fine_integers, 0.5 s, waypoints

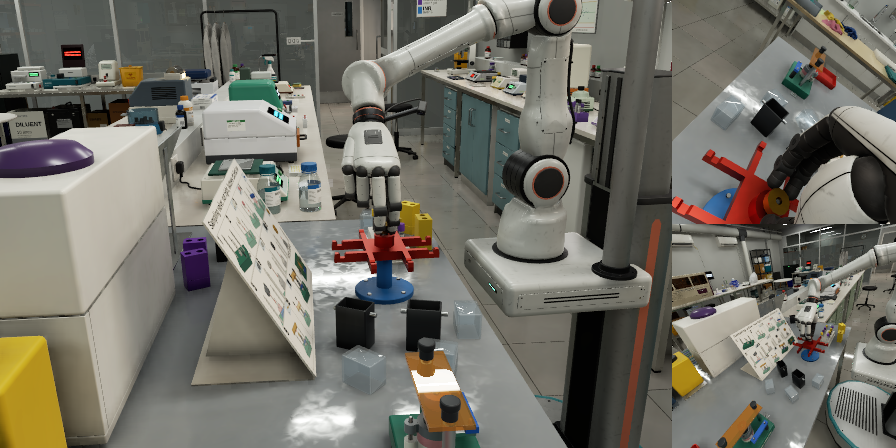R 438 156 1002, -1 0 -100, 10 99 0, 27, tips 22 41 176, 34 89 178, 9 89 178, -14 61 80, -31 59 73. Base. Camera 652 1279 1374, -10 -94 -31, -99 11 -2
43778,15620,100238,-1593,-31292,5,2689,2170,4079,17620,3447,8910,17779,866,8886,17806,-1428,6078,7987,-3148,5932,7270,0,0,0

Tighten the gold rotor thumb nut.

42900,16648,100252,-1586,-31292,16,3650,2170,3779,17620,3323,9539,17799,868,9580,17791,-1413,5606,9117,-3097,5797,8209,-5,4,1
